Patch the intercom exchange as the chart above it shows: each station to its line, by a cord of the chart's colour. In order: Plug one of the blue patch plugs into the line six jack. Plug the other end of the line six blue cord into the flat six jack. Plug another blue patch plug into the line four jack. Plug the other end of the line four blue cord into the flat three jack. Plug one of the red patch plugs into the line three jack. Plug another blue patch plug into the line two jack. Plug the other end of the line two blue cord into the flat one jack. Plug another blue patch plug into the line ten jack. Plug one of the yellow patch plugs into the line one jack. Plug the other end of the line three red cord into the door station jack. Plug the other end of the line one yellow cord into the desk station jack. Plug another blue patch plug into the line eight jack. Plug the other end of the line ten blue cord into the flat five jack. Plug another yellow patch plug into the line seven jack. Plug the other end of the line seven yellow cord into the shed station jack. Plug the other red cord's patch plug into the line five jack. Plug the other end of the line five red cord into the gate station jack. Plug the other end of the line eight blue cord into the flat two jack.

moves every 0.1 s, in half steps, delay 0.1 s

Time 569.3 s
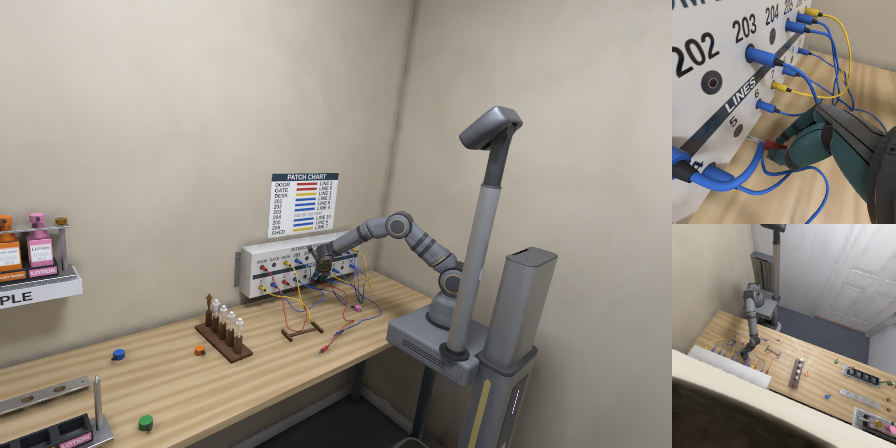C515 R496668624446580526571526566003t514527604i513549606m505538553e566583572

R493500513511504511500
R492500511t499508498i501491497
R489500514
R487500516
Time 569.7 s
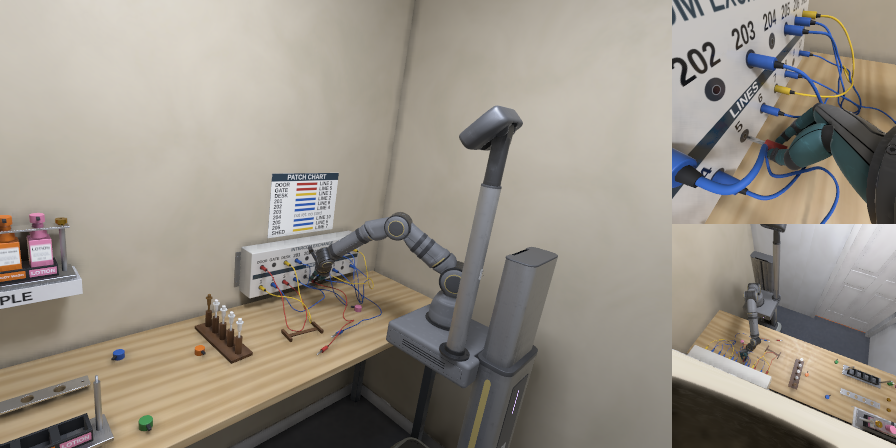C515 R494668626442574532570526566004t514527604i513549606m505538553e565584570

R489498514
R490500513
R493498510
R494500509
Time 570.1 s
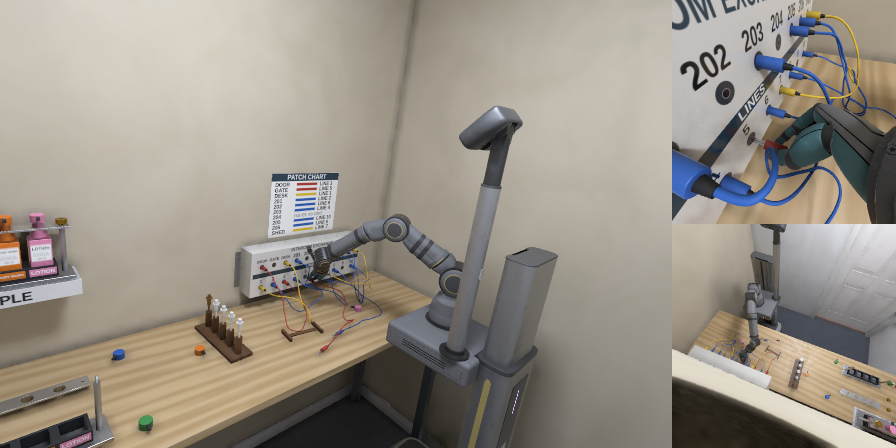C515 R492668628442574533570526566004t513527605i513549606m505538553e564586571

R494498509
R494498509
R494498509t501510497i502489496
R494500509t501512497i502488496
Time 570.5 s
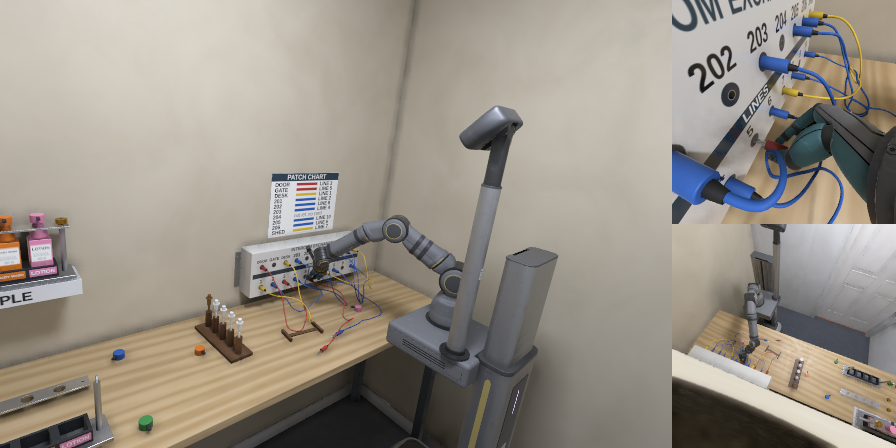C515 R492668629441574533570526566003t512527604i513549606m505538553e564587572

R493500510t502513496i503486495
R493500510t502515495i503485494
Rt503516494i503483493m500500499
Rt502517494i502482492
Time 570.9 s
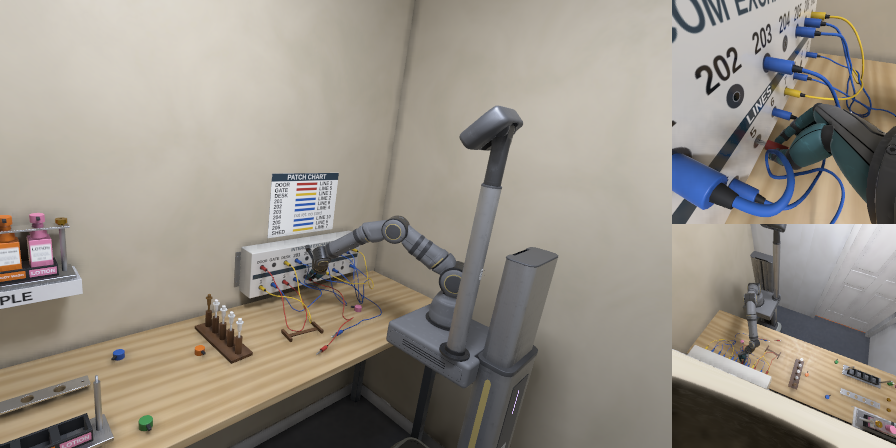C515 R491668630442574533570526566003t512528604i515549606m505538553e564588572

hold
hold
hold
hold
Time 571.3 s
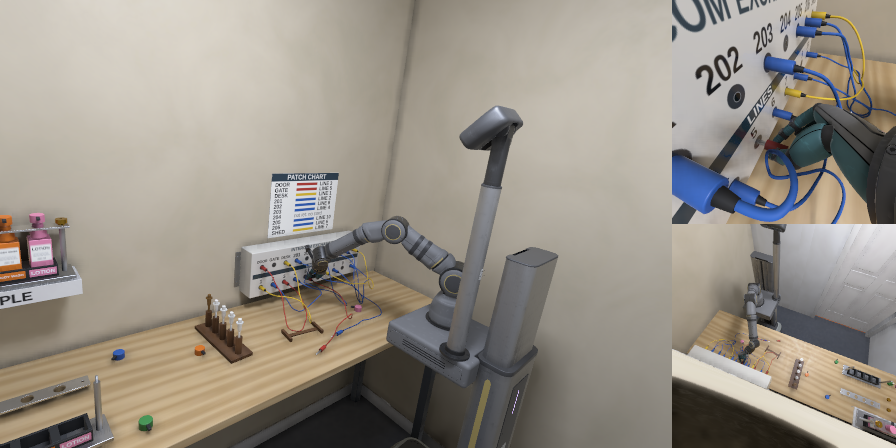C515 R491668630442574533570526566002t513528604i517548606m505538552e564588572

hold
hold
R501500501500500500500
hold
hold
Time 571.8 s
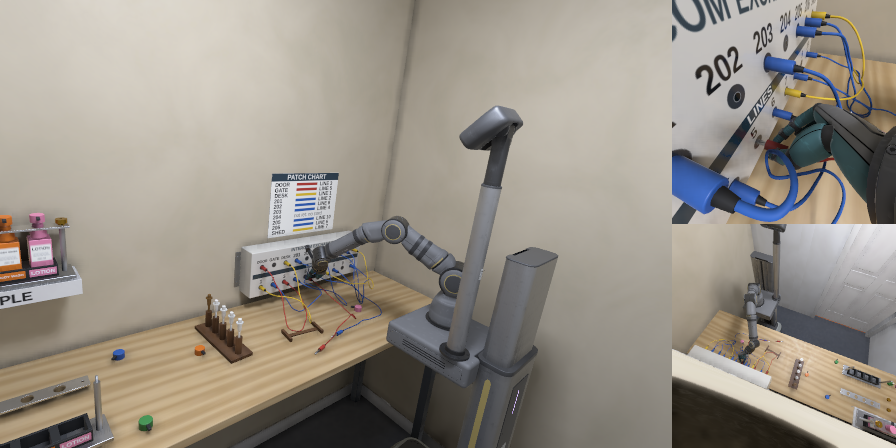C515 R491668630442574533571526566002t513528604i517548606m505538552e564588572

hold
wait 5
Rt501513495i499486494m500500501
R497498503t500504498i498496497m500499505
Rt500494500i498507500m500497507
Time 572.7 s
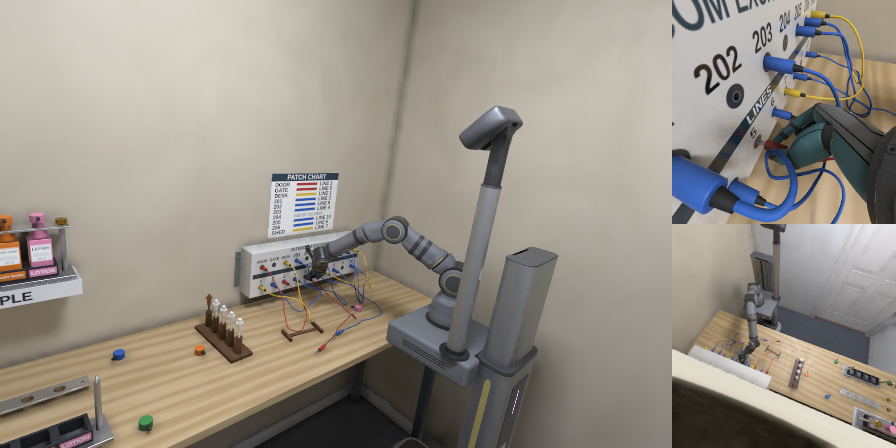C515 R491668630442574533571526566003t513528604i516548606m505538553e564588572

Rt500493500i498510500m500499507
R499498501t501492500i498510500m500500505
Rt500496500i498506500m500501503
Ri499502500
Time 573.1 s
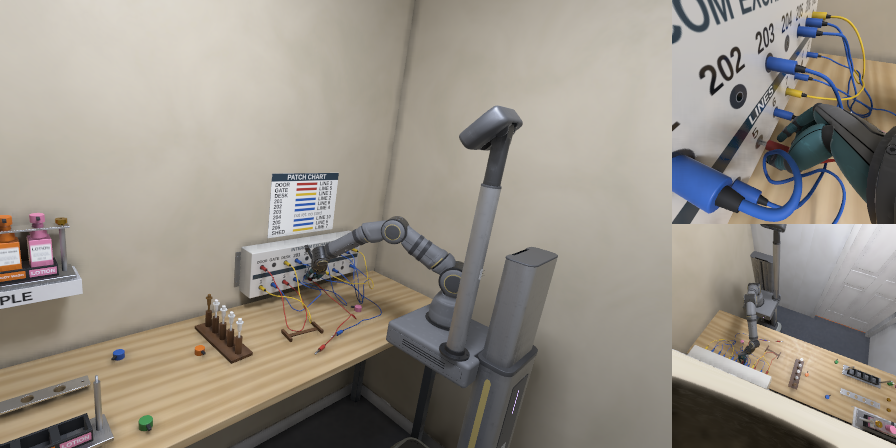C515 R490668630442574533571526566013t513521604i513557605m505536561e563588572

hold
R508500494503500503500i500499500
R515502484506502506500
R522504477509504508500
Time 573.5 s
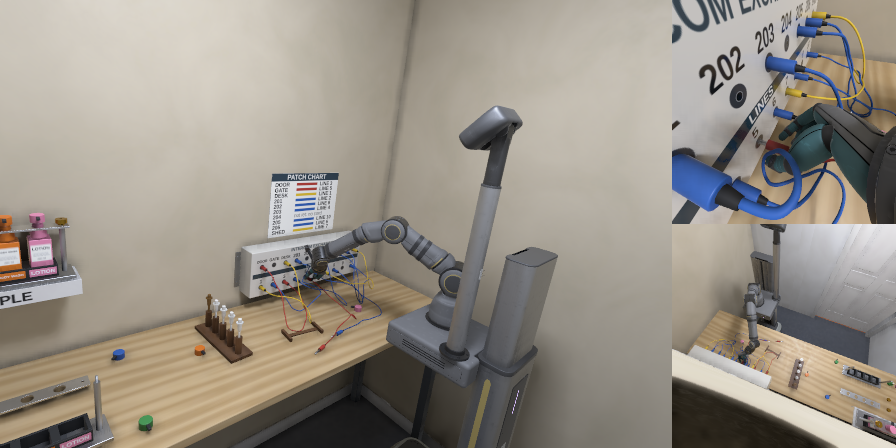C515 R491668630441574533570526566016t512520604i512559605m505536562e563588572

R524504473510504510500
R520504480509504508500
hold
R507502496503502503500
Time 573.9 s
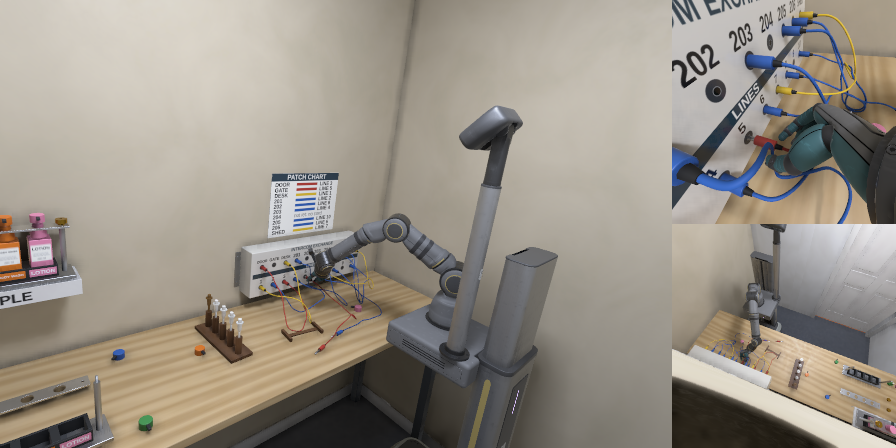C515 R494669626439569538571526566015t512520604i513559605m505536562e564585568

hold
hold
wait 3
Rt500503500i500496500
Rt500504500i500495500
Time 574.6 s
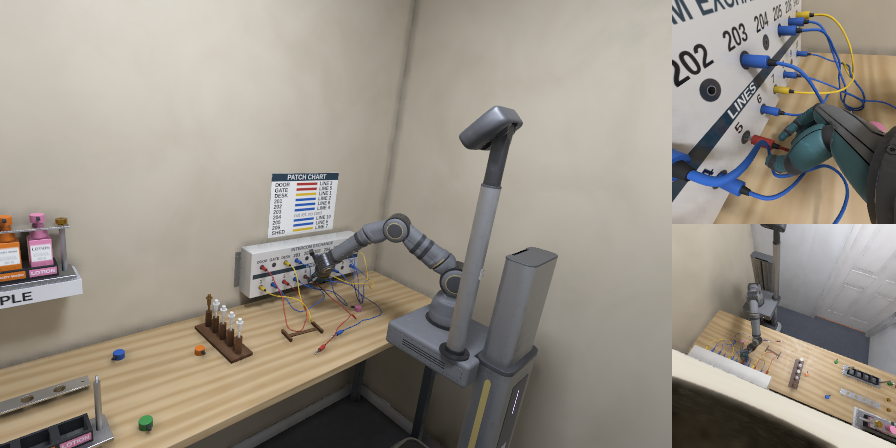C515 R494669626439568539571526566015t512520604i513559605m505536562e564585567

Rt500504500i500495500
Rt500504500i500495500
Rt500504500i501495500
Ri501495500
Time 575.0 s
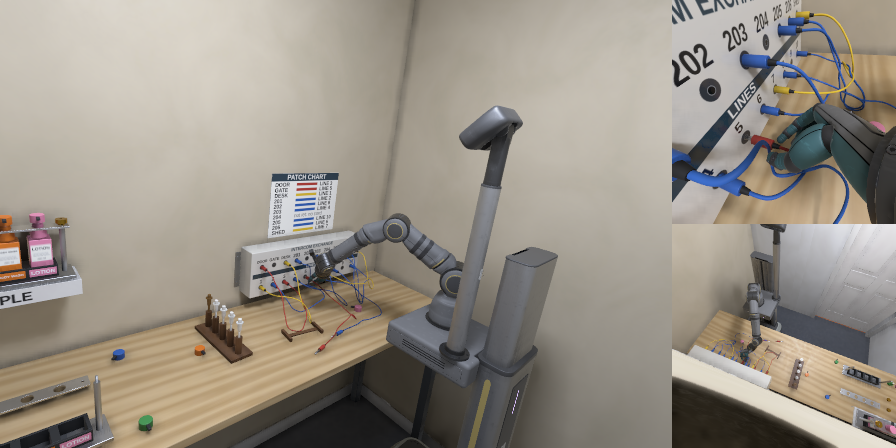C515 R494669626439568539571526566008t513524604i513553605m505536562e564585567

Rt500504500i501495500
Rt500504500i500495500
Rt500504500i500496500
Rt500505500i500500499
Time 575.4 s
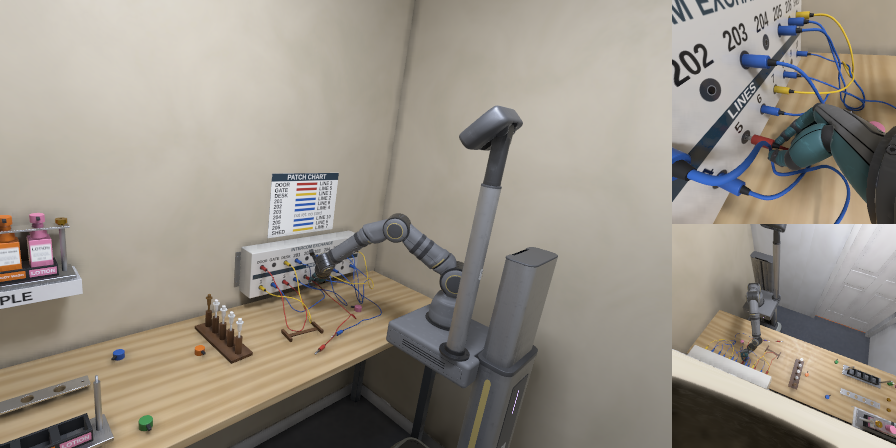C515 R494669626439568539571526566003t512527605i513548606m505536562e564585567

Rt501506500
Rt501507500
R499500504t501507499
R494500509t501508499i500501500
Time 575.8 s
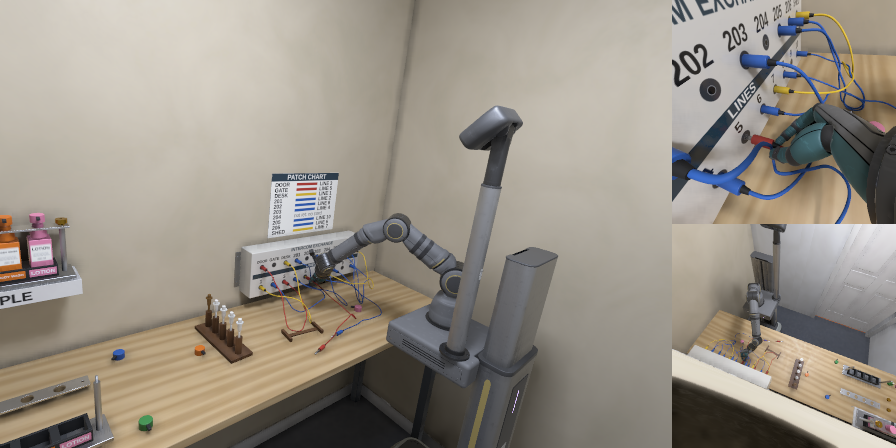C515 R494669626438568539571526566000t512530605i513549605m505536562e564584567

R489500514t501508499
R486498520t502507498i501495499
R482500524t504513495i502488496m500500498
R481500529t505518492i503481493m500500497
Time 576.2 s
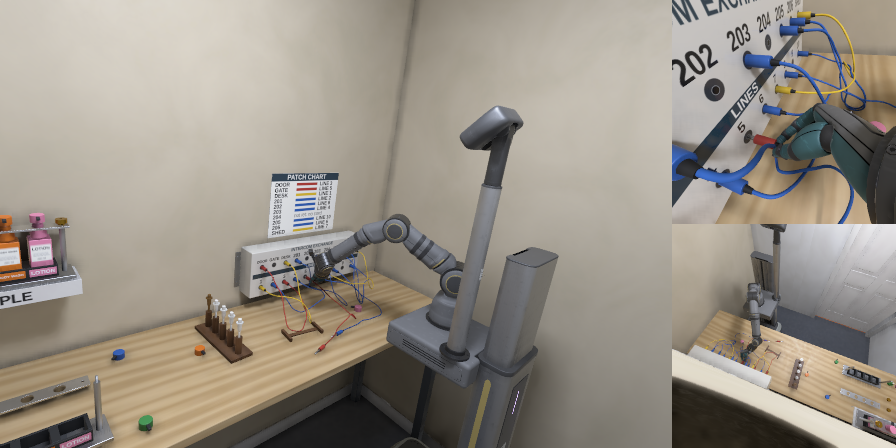C515 R493669626439569539571526566000t509535605i513551606m505537562e563585568

R478500529t506519492i503481493
R479500527m500500497
R486500520
Ri503483493m500500497
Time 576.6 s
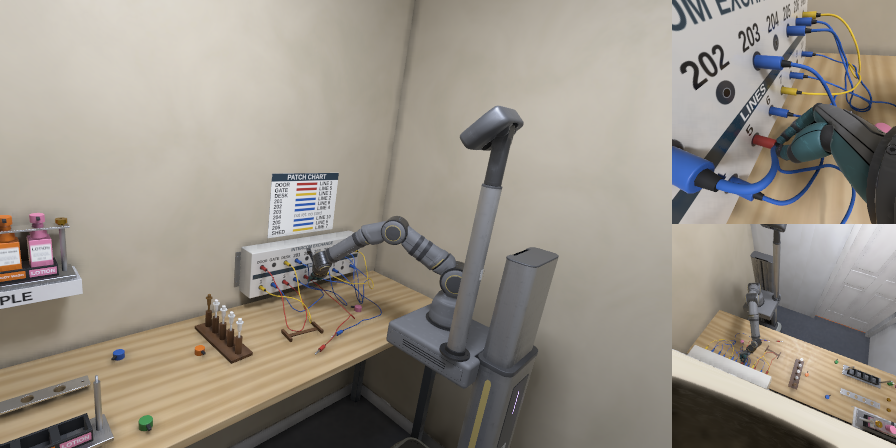C515 R491669629439569539571526566000t509535604i513548605m506537559e563588569

hold
Rm500500497
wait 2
R496500507t506518493i503484493m500500499
R504500499t505509496i501492496m500500501
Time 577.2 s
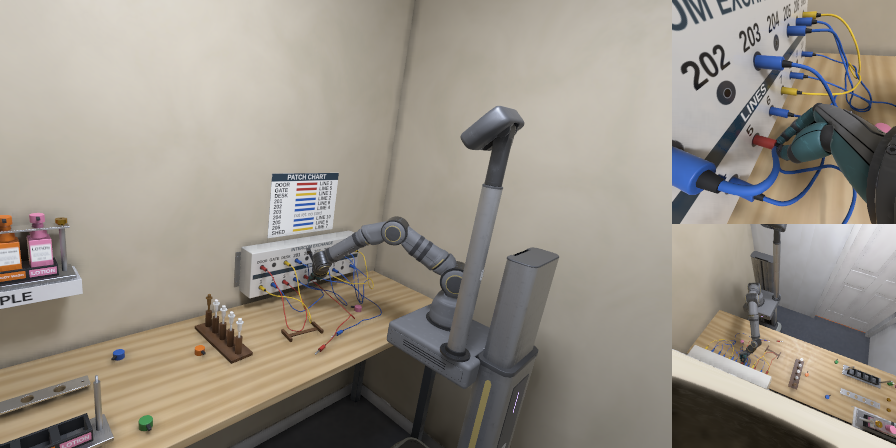C515 R491669629439569539571526565000t508535604i513548605m506537555e563588570

R506500497t504494499i500504499m500500502
R507498496t504486500i499510500m500501505
R508490494t503485500i499511501m500500504
R513482490t503487500
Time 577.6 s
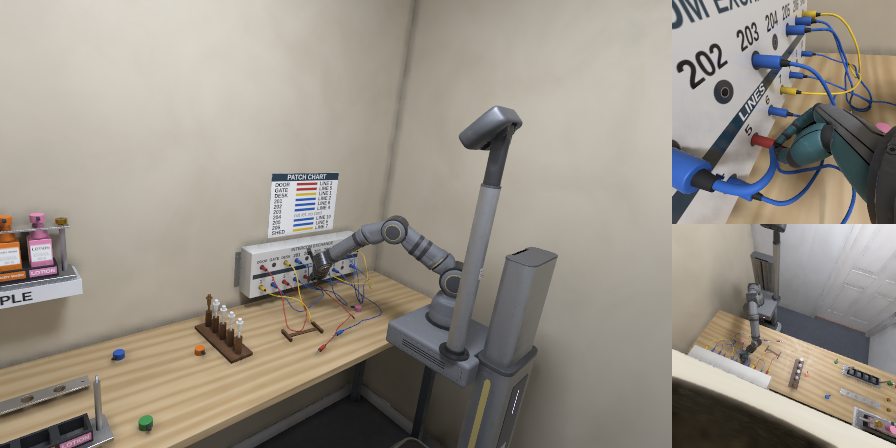C515 R492669629439569539571526566002t510530604i513551604m506537557e563587569

R522476480501498499500t502494500i500503500m500500502
R533468466503494497500t500499500
R549456450508484491500t500502500m499500502
R560442438515474484500
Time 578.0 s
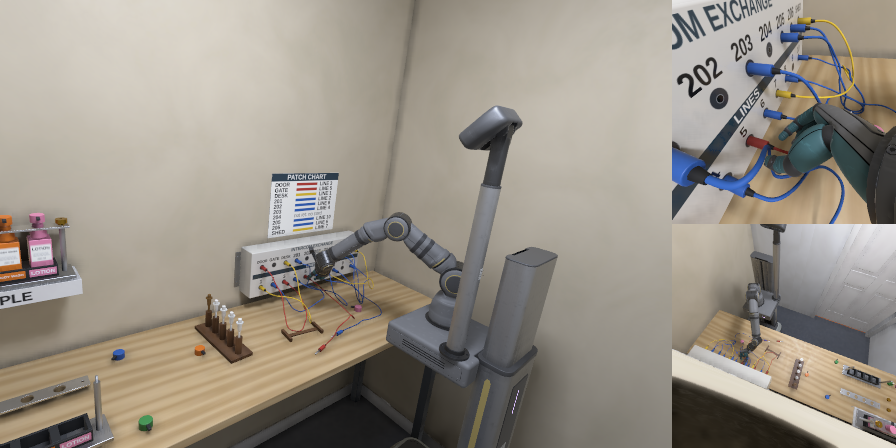C515 R494666626438568539570525567017t513518604i513559605m506537560e565582567

R570428431524462478500
R573418428529454478500m500500501
R570416431532452481500
R566418435532454487500
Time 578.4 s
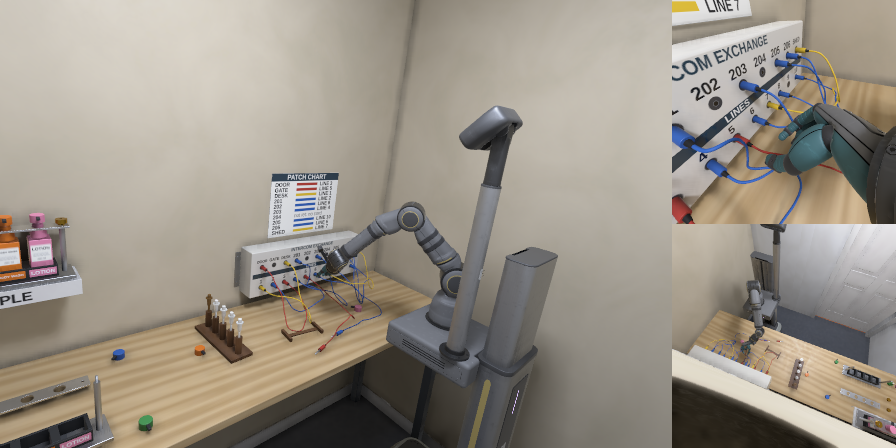C515 R504656615438570536559511580015t513520604i513559605m505537562e575570560

R556426445527460493500
R546436456521468495500
R536450468514478497500
R525464477508484500500
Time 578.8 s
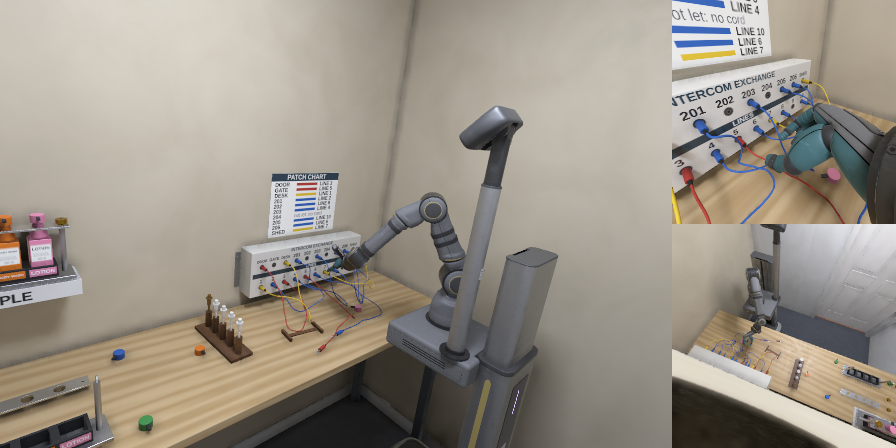C515 R513644606434568532540495592015t513520604i513559605m505537562e589560554

R515478487
hold
hold
hold
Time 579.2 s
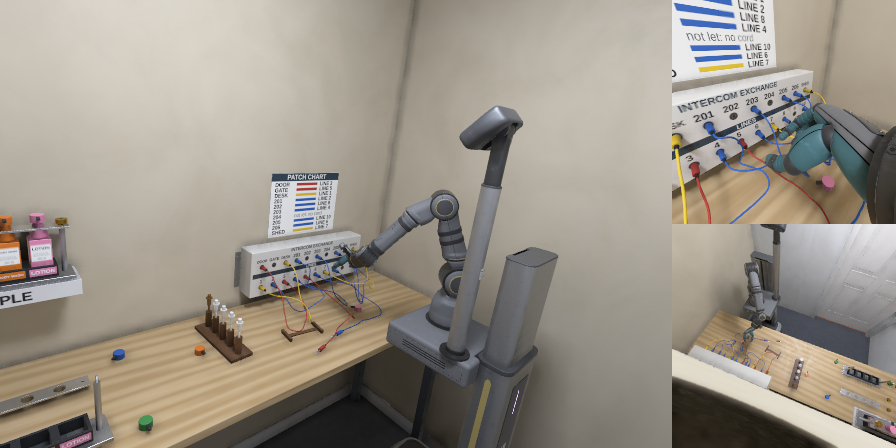C515 R516639603432567530533491594015t513520604i513559605m505537562e596557553

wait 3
R500500503
hold
hold
B500502500
B499510500
R500500503 B498521500
B498532500
